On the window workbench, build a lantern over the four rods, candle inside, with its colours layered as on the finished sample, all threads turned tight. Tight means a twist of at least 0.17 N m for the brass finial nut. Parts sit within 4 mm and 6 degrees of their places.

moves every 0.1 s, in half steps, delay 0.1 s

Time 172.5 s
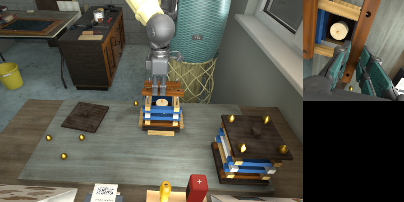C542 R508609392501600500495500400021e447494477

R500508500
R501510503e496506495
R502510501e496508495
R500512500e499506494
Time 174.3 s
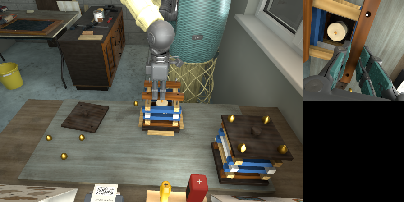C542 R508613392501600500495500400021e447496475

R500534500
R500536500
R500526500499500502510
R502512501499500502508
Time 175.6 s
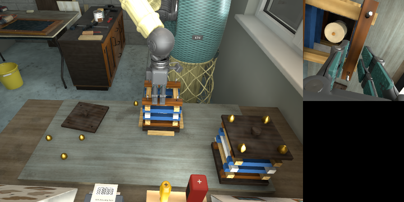C542 R508617392500600499495499400030e447497473

R437448515500496500500
R414476517501492498500
R403504519501488498500
R400522520500486500500e432536547
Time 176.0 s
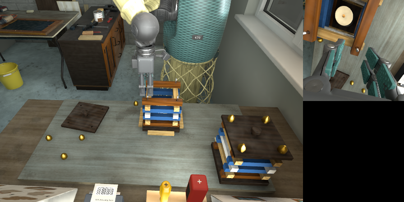C542 R494609395501600500500500400047e438496484

R402528521501486503500e435540544
R403532522501486503500
R405532520500486500500
R405534520500486500500
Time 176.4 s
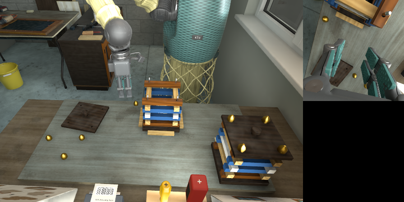C542 R472615399501600500510499401047e424504494

R403534519501486503500e449542544
R405532520501486503500e452544543
R405532520501486503500e453544544
R406534519499486502500
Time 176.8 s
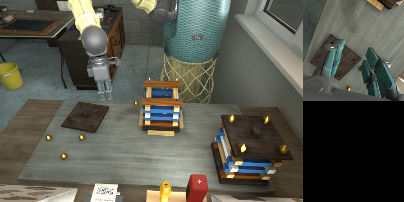C542 R451623403501600500521500402047e412514504

R407538520500486500500
R410546519500486500500
R416554518501486503500e469550527
R432562514501486503500e476546516
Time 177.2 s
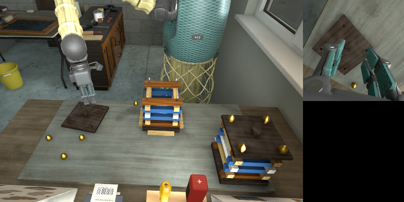C542 R433630406501600500530499405047e403524512

R453568511499488502500e485538502
R475560506499492502500e491526492
R493548503e497516486
R502526501499498502500
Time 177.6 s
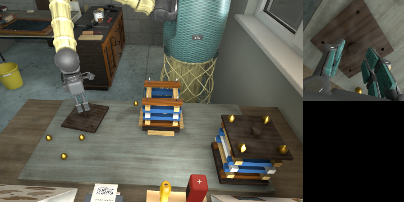C542 R421646409501600500539500408047e399533514

hold
R502496501500500500500
hold
R501502498
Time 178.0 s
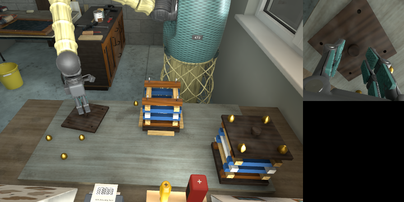C542 R421648409500600500539500408047e399534513

R501522498
R502542501
R501546503
R500536500
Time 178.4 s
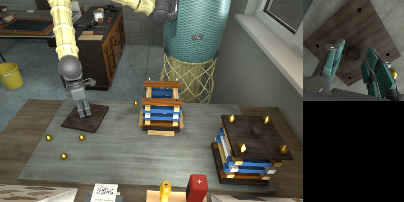C542 R422653409500600500539500408047e399535510

R500520500
hold
hold
R502498501500500500460
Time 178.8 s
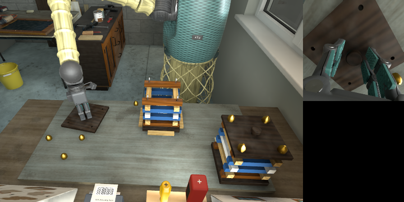C542 R421658409500600500539500408047e399536508

R502500501500500500460
R502500501500500500460
R502498501500500500470
Re496508502
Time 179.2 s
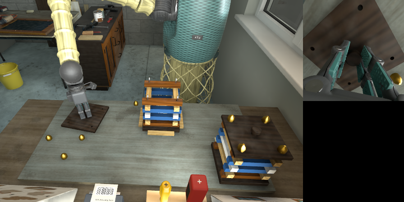C542 R421658409500600500539500408027e399536508

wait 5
R503496499
hold
hold
hold
R502468501
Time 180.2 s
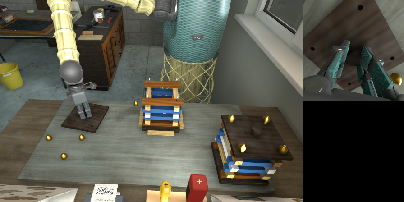C542 R421658409501600500539500408027e399537509

R502434501
R504406500500498500500e500472533
R509394501500496500500e502472534
R520390498500496500500e507466530
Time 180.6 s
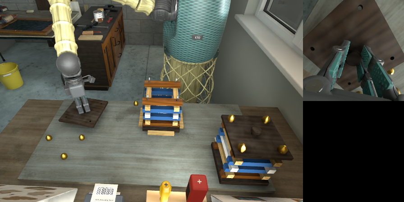C542 R422646409501600499540499408027e399533513

R534392498502496501500e512462519
R553402498502496501500
R570412497500494500500
R588428496500494500500
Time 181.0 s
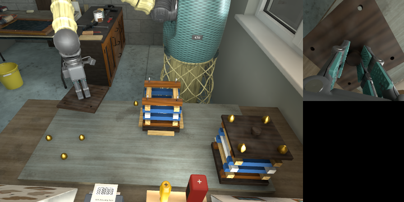C542 R428624409500600499542499409027e401525518

R598442495500496500500e528456478
R604456497501496498500e531460470
R606466496501496498500e534460465
R609470495500496500500e539458461
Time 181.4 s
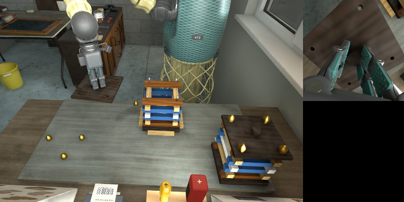C542 R445612408500600499545499411027e407515514

R611468496500494500500e542458460
R611468496e544460459
R611470496501496498500
R609472495501494498500
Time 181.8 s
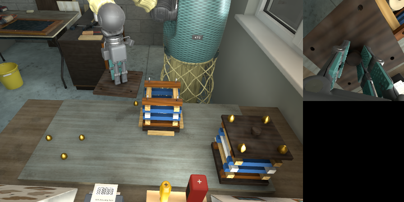C542 R468605408499600500548500413027e417506506

R609472495
R611474496498496499500e553466457
R611480496498494499500e553472453
R604498497
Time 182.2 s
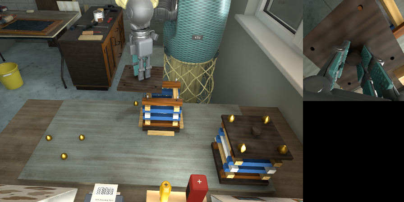C542 R495599407499600500551500414027e429496496

R592518496501496498500
R559536497
R524544499499498497500
R502530501
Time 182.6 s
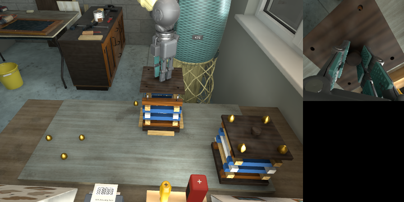C542 R513602406499600500554501416027e440492486

hold
hold
hold
R503498499
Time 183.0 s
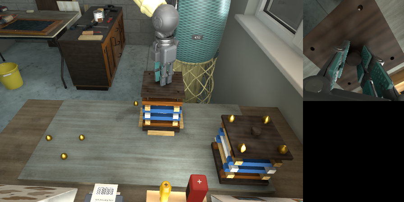C542 R513606407501600500554499416027e440494484

hold
R500500500
R500500500
hold
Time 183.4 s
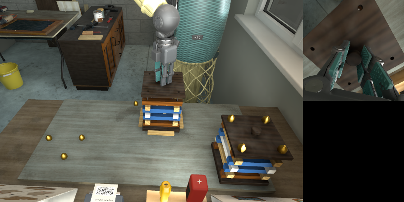C542 R513606406501600500554500416027e440494484

hold
R500500500
R500504500
R500506500
R500508500
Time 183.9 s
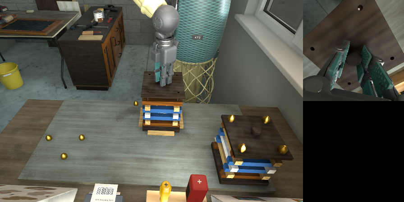C542 R513607406501600500554500416027e440494484

R500508500
R501508503e498508496
R501508503e496508495
R500510500
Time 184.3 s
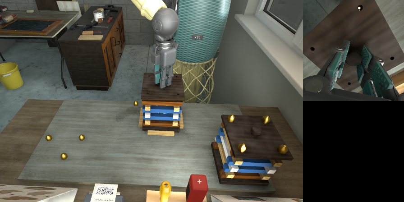C542 R513609406501600500554500416027e440495483

R500510500
R502510501
R502510501
R502510501
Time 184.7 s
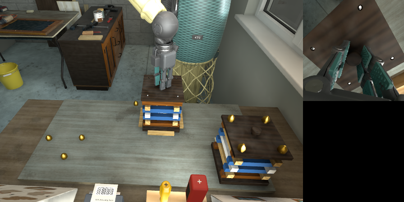C542 R513611406501600500554500416027e440496482

R500510500
R500508500
R502504501
R502498501
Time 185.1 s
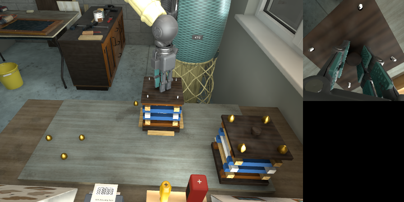C542 R513614406501600500554500416027e440496481

hold
hold
hold
hold
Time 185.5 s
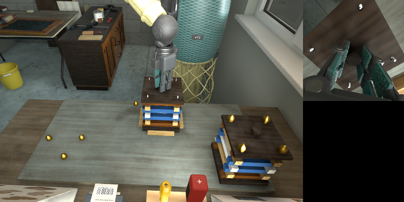C542 R513614406501600500554500416027e440496481

hold
R500500500500500500515
hold
hold
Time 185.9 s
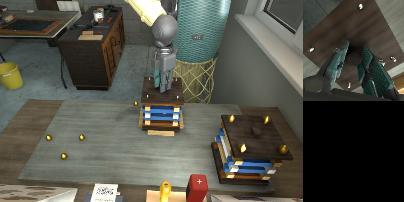C542 R513614406501600500554500416039e440496481

hold
R502498501
R502476501
R499448502
R483440513499498502500
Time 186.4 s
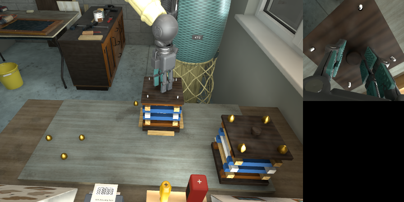C542 R513612406501600500554500416042e440496482

R459450528
R435480544e441512567
R421510554501498498500
R414526557
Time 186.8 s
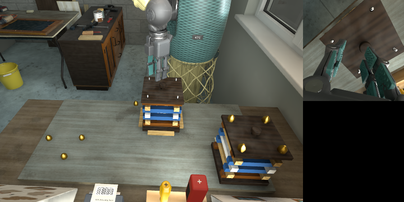C542 R505602412500600499555499417042e433494494

R413530559502498501500
R416532558e434544574
R423540555501498503500e438550569
R443564538e457544534
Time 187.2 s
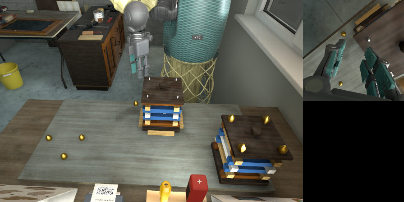C542 R488608423501600500556499417042e417503510

R471590520502498501500e479534489
R492604505e495528459
R502606501501498503500e502526444
R502602501499498502500e505526444
